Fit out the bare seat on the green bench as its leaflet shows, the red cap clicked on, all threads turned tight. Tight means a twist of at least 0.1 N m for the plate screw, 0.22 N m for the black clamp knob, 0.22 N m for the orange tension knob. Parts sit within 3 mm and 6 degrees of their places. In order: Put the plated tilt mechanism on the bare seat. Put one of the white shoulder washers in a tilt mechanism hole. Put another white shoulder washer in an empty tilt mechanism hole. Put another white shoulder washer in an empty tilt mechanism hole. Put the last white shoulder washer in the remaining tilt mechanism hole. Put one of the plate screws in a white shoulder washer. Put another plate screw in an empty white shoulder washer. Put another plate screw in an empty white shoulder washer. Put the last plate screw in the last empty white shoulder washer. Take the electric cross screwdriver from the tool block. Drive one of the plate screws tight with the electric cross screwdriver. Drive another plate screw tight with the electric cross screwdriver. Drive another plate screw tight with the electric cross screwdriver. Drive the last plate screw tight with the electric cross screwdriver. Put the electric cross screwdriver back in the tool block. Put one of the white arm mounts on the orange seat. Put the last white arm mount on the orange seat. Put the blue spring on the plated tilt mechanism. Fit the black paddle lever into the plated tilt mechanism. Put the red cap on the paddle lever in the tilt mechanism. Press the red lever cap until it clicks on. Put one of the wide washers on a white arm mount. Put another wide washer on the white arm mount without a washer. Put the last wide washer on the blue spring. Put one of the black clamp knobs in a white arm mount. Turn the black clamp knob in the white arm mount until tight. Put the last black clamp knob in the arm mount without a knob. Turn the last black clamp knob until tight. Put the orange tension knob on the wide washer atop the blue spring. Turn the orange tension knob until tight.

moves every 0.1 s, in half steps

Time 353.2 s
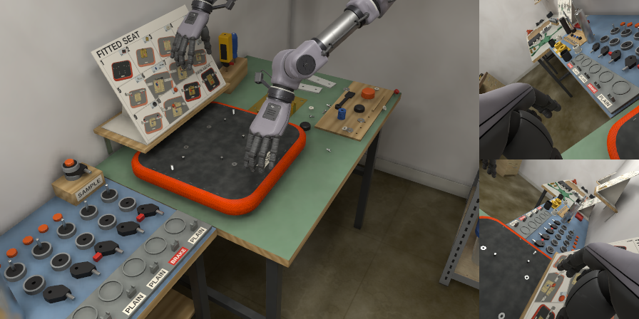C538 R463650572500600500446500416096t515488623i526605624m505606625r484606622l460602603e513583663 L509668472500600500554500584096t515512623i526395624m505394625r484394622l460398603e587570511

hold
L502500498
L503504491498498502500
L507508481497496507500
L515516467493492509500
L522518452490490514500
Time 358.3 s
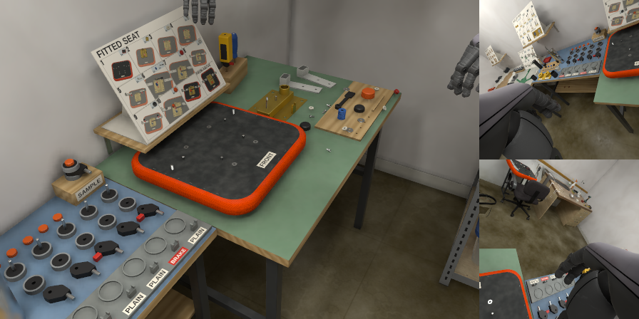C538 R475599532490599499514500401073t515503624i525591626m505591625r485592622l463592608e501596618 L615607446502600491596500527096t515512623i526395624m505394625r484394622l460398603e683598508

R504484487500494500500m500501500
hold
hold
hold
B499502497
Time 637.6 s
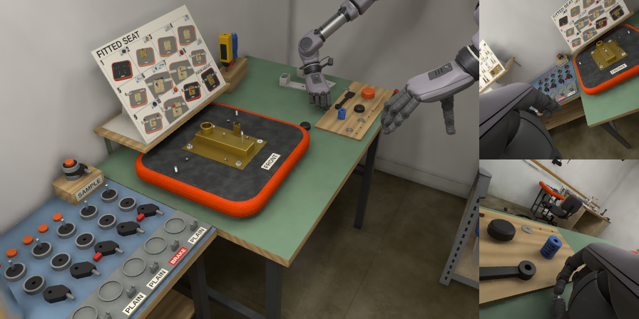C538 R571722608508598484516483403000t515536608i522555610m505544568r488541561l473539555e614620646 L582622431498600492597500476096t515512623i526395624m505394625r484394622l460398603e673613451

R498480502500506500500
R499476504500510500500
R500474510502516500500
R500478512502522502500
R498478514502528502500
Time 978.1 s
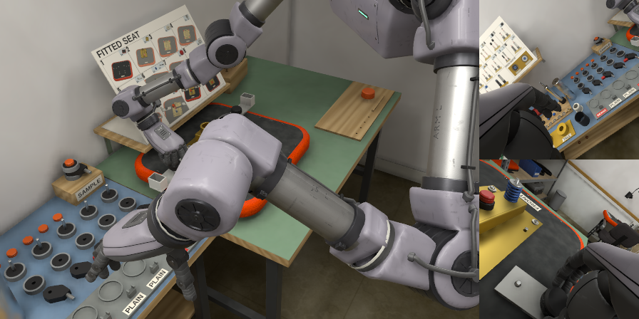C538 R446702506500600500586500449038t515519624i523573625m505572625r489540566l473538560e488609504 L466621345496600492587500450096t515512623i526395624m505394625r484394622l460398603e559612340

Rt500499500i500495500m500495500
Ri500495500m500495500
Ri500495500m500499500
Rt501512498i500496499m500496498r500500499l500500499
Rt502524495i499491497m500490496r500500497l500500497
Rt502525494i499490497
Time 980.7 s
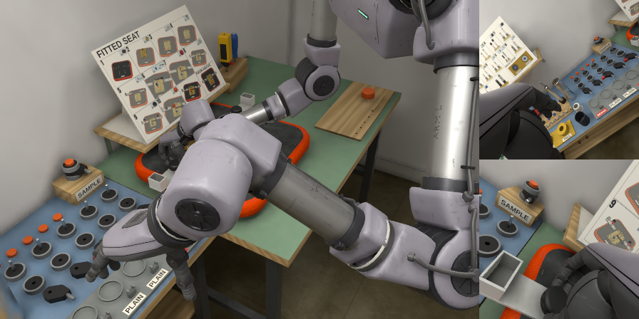C538 R446702506500600499429501571031t515522624i522569625m505569625r488542556l472540551e542630496 L466621345496600492587500450096t515512623i526395624m505394625r484394622l460398603e559612340

R502500500502616500500
R502500500502616498500
R502500500502616498500
R502500500502616498500
R502500500502618498500
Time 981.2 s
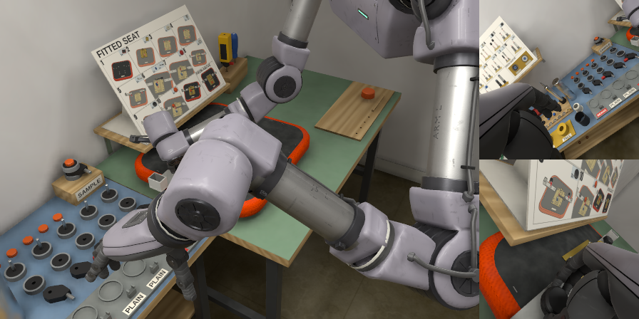C538 R446702506499600500527501596031t515522624i522569625m505569625r488542556l472540551e516625488 L466621345496600492587500450096t515512623i526395624m505394625r484394622l460398603e559612340

R502500500501612496500
R502500498499590496500
R502498498500566498500
R502498500500534498500
R502500500500512498500
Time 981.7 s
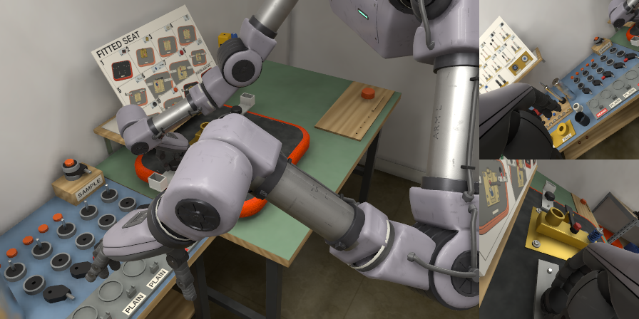C538 R446702506500600501584500555031t514522624i522569625m505569625r488542556l472540551e495614489 L466621345496600492587500450096t515512623i526395624m505394625r484394622l460398603e559612340

hold
hold
Rt503521494i499488497m500489496
Rt501506499i500497499m500497499
Rt500499500i500501500m500501500
hold
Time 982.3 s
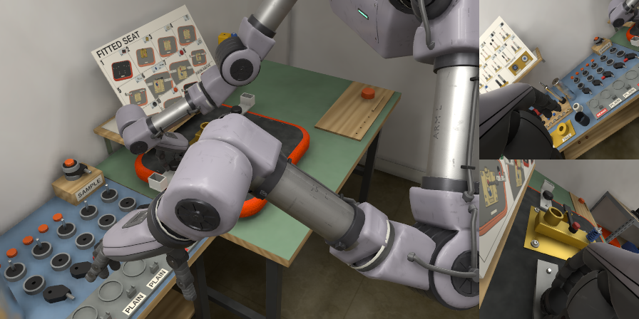C538 R446702506500600500584500555034t514520624i523570625m505569625r488542556l472540551e495614489 L466621345496600492587500450096t515512623i526395624m505394625r484394622l460398603e559612340

Ri500501500m500501500
Rt500500499i500501500m500501500
Rt500498500i500503500m500503500
Rt500495500i501507500m500506500r500499503l500499503
Rr500499505l500499504
Rt501498500i500503500m500504500r500499505l501498505
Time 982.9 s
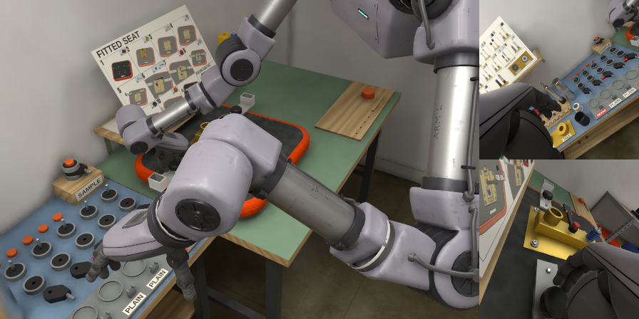C538 R447702506500600500584500554047t514515624i523577625m505576625r488541560l473539554e495614489 L466621345496600492587500450096t515512623i526395624m505394625r484394622l460398603e559612340

R500500500500494500500r500499506l500499505
R500500500500470500500t500501500r500499505
R500500500500442500500l500500503
R502502498500414500500
R500502500500396500500r500500501
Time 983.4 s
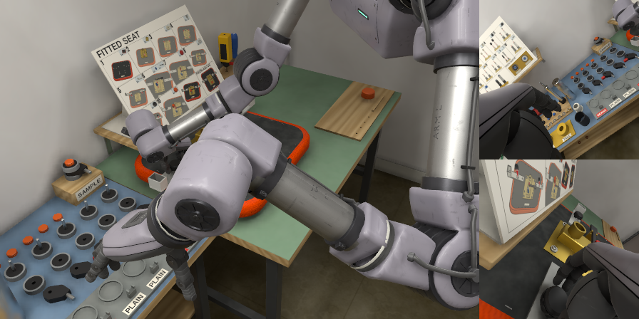C538 R446702506501600500548500588046t515516624i523577625m505577625r489540565l473537560e505620488 L466621345496600492587500450096t515512623i526395624m505394625r484394622l460398603e559612340

R500500500500386500500
R500500502500384502500
R502500500500382502500
R500500500500382502500
R498498500498384502500
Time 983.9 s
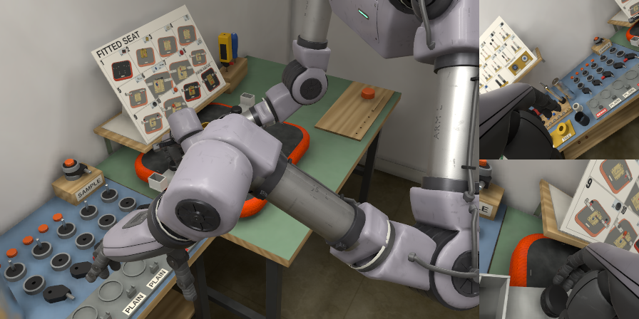C538 R446702506502600500446501584046t515516624i523577625m505577625r489540566l473537560e535629492 L467621345496600493587500450096t515512623i526395624m505394625r484394622l460398603e559612340

R498498502498386502500
R500498502498390502500
R500498500498396502500
R498498500498402502500
R498498500498404502500
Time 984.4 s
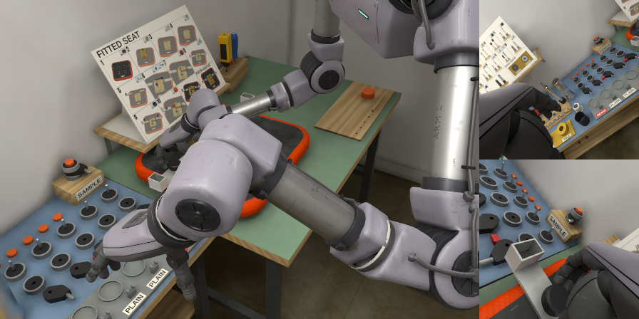C538 R447702506501600501400501503046t515516624i523577625m505577625r489540566l473537560e548630506 L466621345496600493587500450096t515512623i526395624m505394625r484394622l460398603e559612340

R498498500498400500500
R498498500498400500500
R496498501496396501500
R496498499496392499500
R498496498498386498500
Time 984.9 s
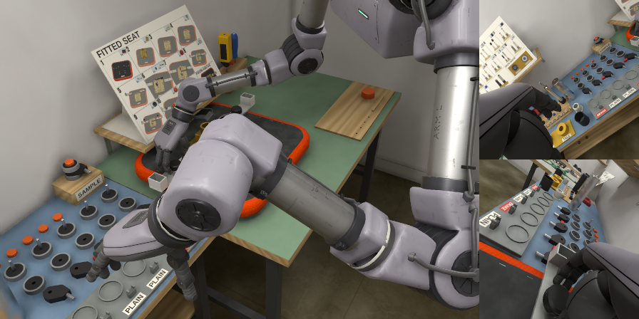C538 R446703506500600502441502420046t515516624i523577625m505577625r489540566l473537560e537627525 L467621345496600492587500450096t515512623i526395624m505394625r484394622l460398603e559612340

R498496498498386498500
R498496500497384496500
R496496501497384496500
R496496499497382496500
R499498496497384496500
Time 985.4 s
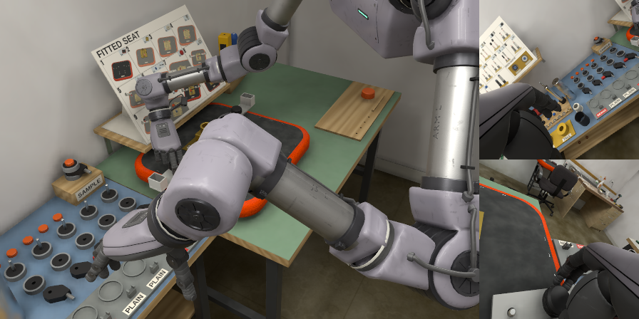C538 R446702506499600501542501409046t515516624i523577625m505577625r489540566l473537560e507620519 L466621345496600492587500450096t515512623i526395624m505394625r484394622l460398603e559612340

R501496496499390496500
R500496498500408498500
R500496498502436498500
R502496500502468498500
R502498500502488498500
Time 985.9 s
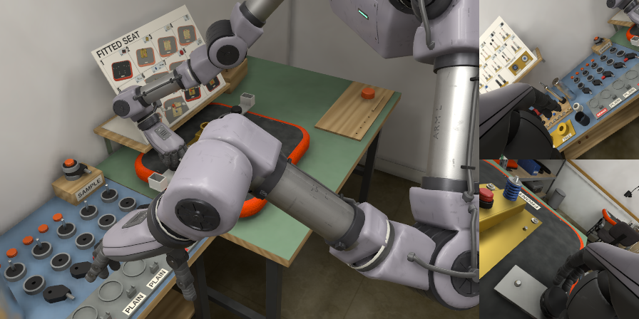C538 R446702506500600500586500449046t515516624i523577625m505577625r489540566l473537560e488610504 L466621345496600492587500450096t515512623i526395624m505394625r484394622l460398603e559612340

hold
hold
R498498498t500502500i500498500m500498500
Rt500505500i500496500m500495500
Ri500496500
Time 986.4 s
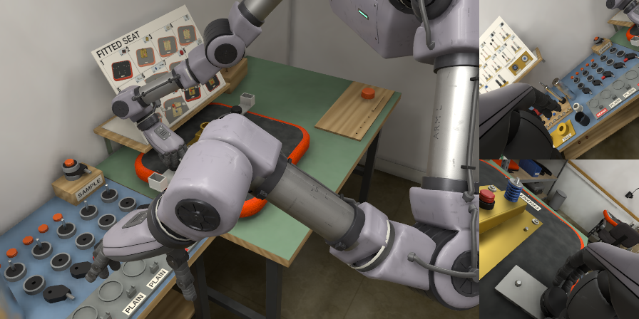C538 R446702506500600500586500449040t515519624i523574625m505574625r489540566l473537560e487609504 L466621345496600492587500450096t515512623i526395624m505394625r484394622l460398603e559612340

Rt500504500i500496500m500496500
Rt500504500i500496500m500496500
Rt500499500i500496500m500496500
Ri500499500m500496500
Rt501507499i500498499m500498499
R500500500t502520496i499493499m500494498r500500497l500500498
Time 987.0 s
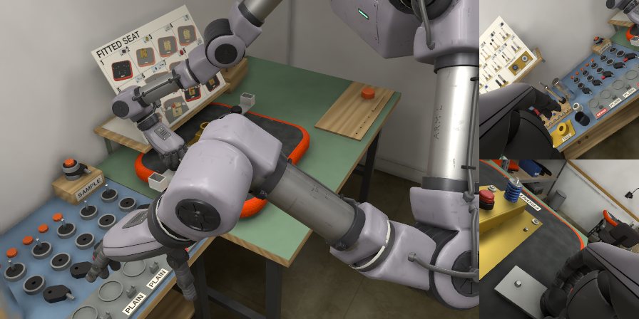C538 R446702506501600500586500449035t515520624i523570625m505569625r489540566l473537560e487609504 L467621345496600492587500450096t515512623i526395624m505394625r484394622l460398603e559612340

Rt503528493i499487497m500489496
R502500500500506500500t502526493m500488496r500500497l500500497
R502500500500530500500t503528492i499485496m500486495r500500497
R500502500500558500500t503530491i499485496m500486495l500500498
R500502500500586502500t504531490r500500497l500500498
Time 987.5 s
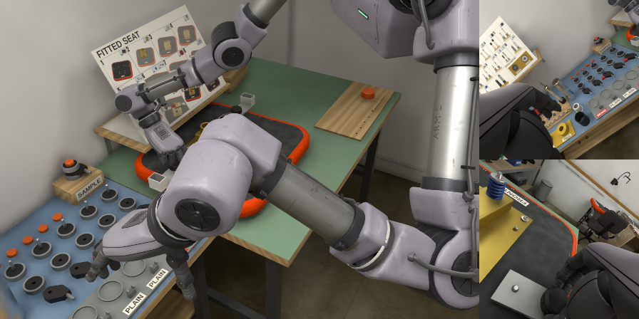C538 R446702506501600501573500432031t514522624i522569625m505568625r489540561l473538556e492613508 L466621345496600493587500450096t515512623i526395624m505394625r484394622l460398603e559612340

R500502500500606502500i499485496r500500497l500500498
R500502502498614502500l500500498
R500502502498618502500r500501497l500501498
R500502502498616502500
R500502502498616502500
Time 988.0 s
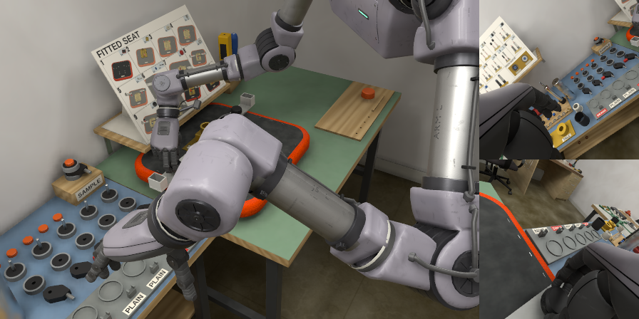C538 R446702506501600501480501402031t514523624i522569625m505569625r488541557l473538553e522624525 L466621345496600493587500450096t515512623i526395624m505394625r484394622l460398603e559612340

R500502502500618502500t504530490r500501499l500501498
R500502502500616502500
R500502502500610502500
R502502502500606502500
R502502502502602502500
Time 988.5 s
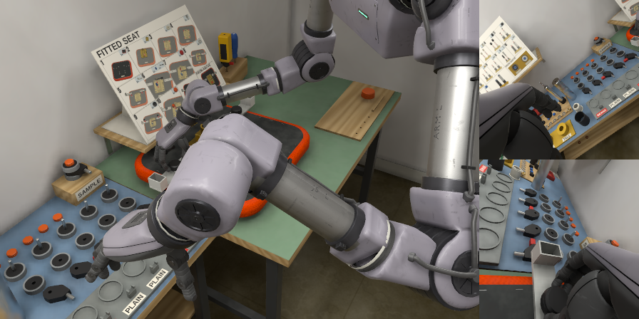C538 R446702506501600499405501467031t514523624i523570625m505569625r488542556l472539551e545629517 L466621345496600492587500450096t515512623i526395624m505394625r484394622l460398603e559612340

R502502502504596501500
R502502502504598501500
R502502502504600501500
R502502502502600502500
R502502502502608500500
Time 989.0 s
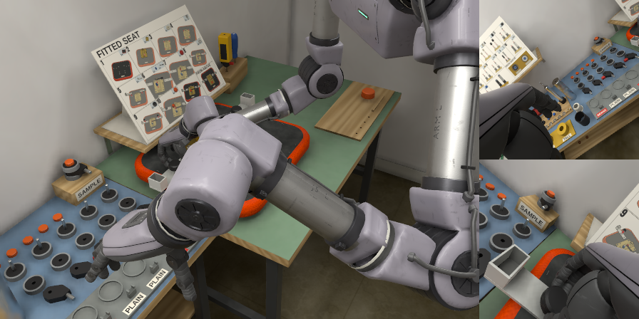C538 R446702506500600499416500555031t515523624i523570625m505569625r488542556l472539551e545630499 L466621345496600492587500450096t515512623i526395624m505394625r484394622l460398603e559612340

R502502502502612500500
R502502500502614500500
R502502500502618498500
R502502500502616498500
R502502500502616498500
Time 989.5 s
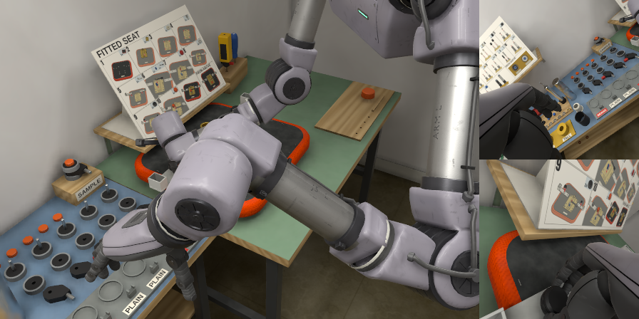C538 R446702506499600500507500600031t515523624i523570625m505569625r488542556l472539551e521626488 L466621345496600492587500450096t515512623i526395624m505394625r484394622l460398603e559612340

R502502502500616498500
R502502502500610498500
R502500500500590498500
R502500500498564498500
R502500500498534498500
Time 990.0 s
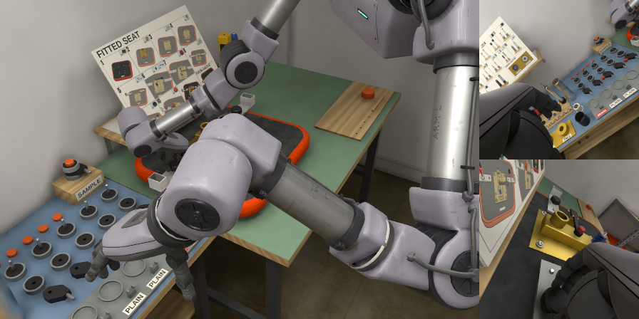C538 R446702506500600501581500558031t514523624i522570625m505569625r488542556l472539551e496615489 L466621345496600492587500450096t515512623i526395624m505394625r484394622l460398603e559612340

hold
hold
R502502500500500500500t504528491r500501500l500501500
Rt502514497i499493498m500493498
Rt499500500i500501500m500500501r500499500l500499500
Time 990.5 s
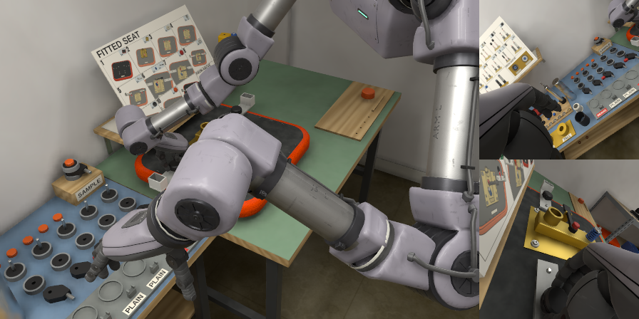C538 R446702506500600501584499554032t515522624i523570625m505569625r488543556l472540551e494613489 L466621345496600492587500450096t515512623i526395624m505394625r484394622l460398603e559612340

Rt500499500m500501500r500499500l500499500
Ri500501500
Ri500501500m500501499
Rt500500499i500502500m500502500
Rt500496500i501505500m500506500r500500501l500500501
Rt500494500i501506500m500507500r500499505l500499504
Ri500504500m500505500r500499505l500499505
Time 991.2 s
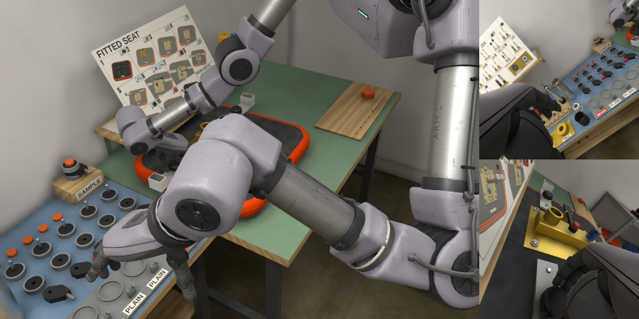C538 R447702506500600501584499555044t515517624i523576625m505575625r488541558l473539553e494614489 L466621345496600492587500450096t515512623i526395624m505394625r484394622l460398603e559612340

Rt500499500r500499506l500499505
R500500500500484500500r500499505l500500504
R500500500500456500500l500500503
R502502500498428500500r500500503
R502502500498404500500
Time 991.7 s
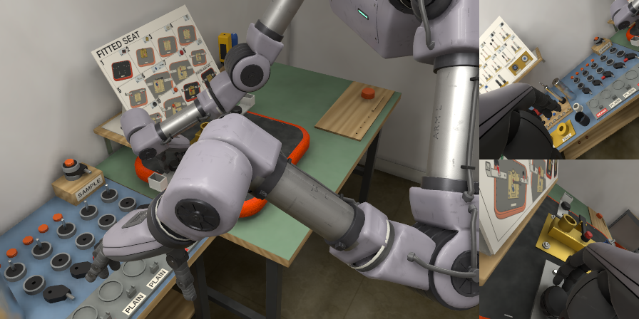C538 R446702506500600500564500577046t515516624i523577625m505577625r489540565l473538559e503619488 L466621345496600492587500450096t515512623i526395624m505394625r484394622l460398603e559612340

R500500502500390500500
R502500500502384500500
R500500500500384502500
R500500500500382502500
R500500502500384502500
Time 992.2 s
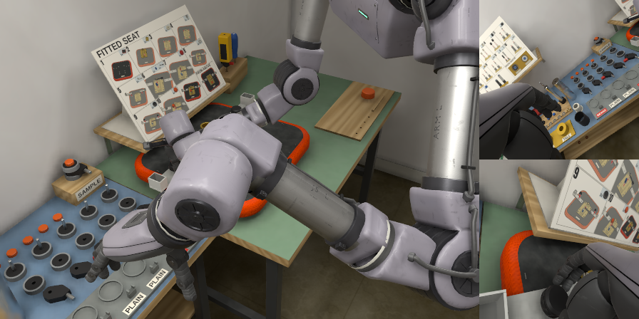C538 R446702506501600500465500594046t515516624i523577625m505577625r489540566l473538559e532629491 L467621345496600493587500450096t515512623i526395624m505394625r484394622l460398603e559612340

R500500502498384502500
R500500502498388502500
R500498502498396502500
R498498500498398502500
R498498500498402502500
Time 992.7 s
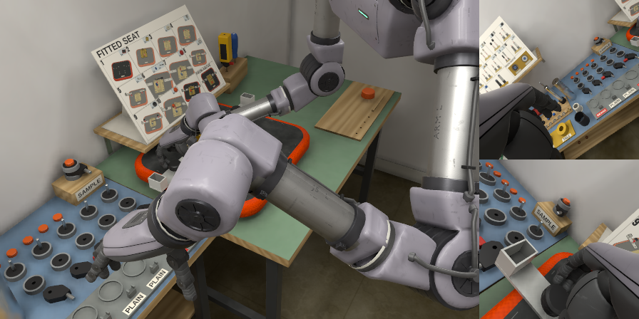C538 R447703506501600501402501520046t515516624i523577625m505577625r489540566l473538559e547630505 L467621345496600493587500450096t515512623i526395624m505394625r484394622l460398603e559612340

R498498502498402500500
R498498500498402500500
R496498499496398501500
R498498498496396499500
R498496500498388498500
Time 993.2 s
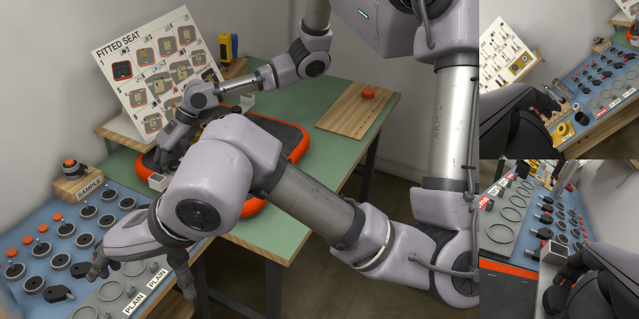C538 R447703506500600502424501435046t515516624i523577625m505577625r489540566l473538559e539628523 L467621345496600492587500450096t515512623i526395624m505394625r484394622l460398603e559612340

R498496500498384498500
R498496498496382499500
R498496498495382497500
R498498500497384496500
R498496498500382498500
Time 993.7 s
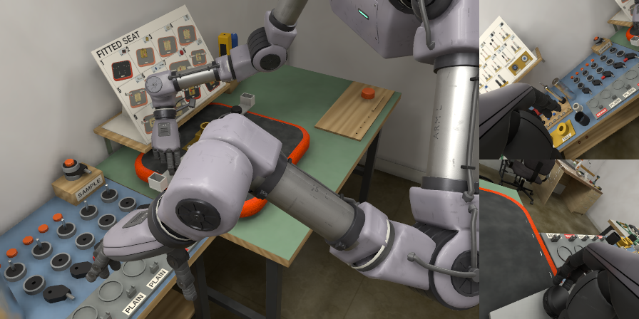C538 R446703507499600501521501402046t515516624i523577625m505577625r489540566l473538559e510621521 L466621345496600492587500450096t515512623i526395624m505394625r484394622l460398603e559612340

R499496496500384498500
R501496496501400496500
R500496498501420496500
R500496498502450498500
R502496500502480498500
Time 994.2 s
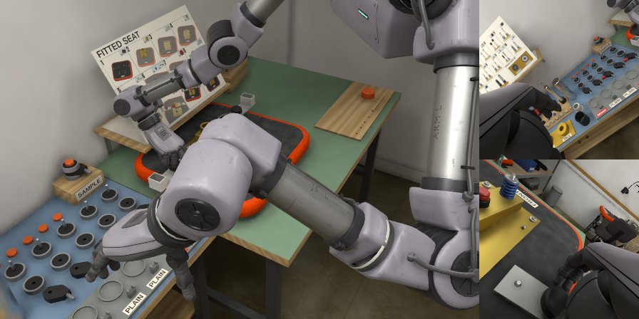C538 R446702506499600500585500448046t515516624i523577625m505577625r489540566l473538559e488610504 L466621345496600492587500450096t515512623i526395624m505394625r484394622l460398603e559612340

hold
R500500500
R498500498500500500500
hold
hold
Rt500504500i500496500m500496500
